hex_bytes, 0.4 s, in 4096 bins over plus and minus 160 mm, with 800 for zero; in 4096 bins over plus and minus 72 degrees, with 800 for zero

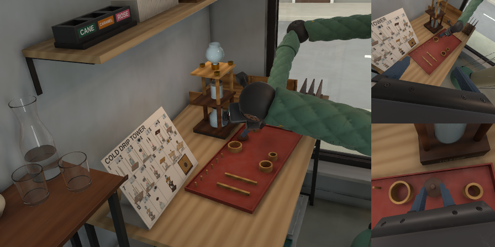R 205 880 1454, -51 82 26, 45 0 89, 34. L 129 496 891, -2 64 77, 100 0 3, 110. Camera 927, -4 49 87, 100 9 0

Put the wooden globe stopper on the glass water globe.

8037F6868800800800B08800800800800800800000
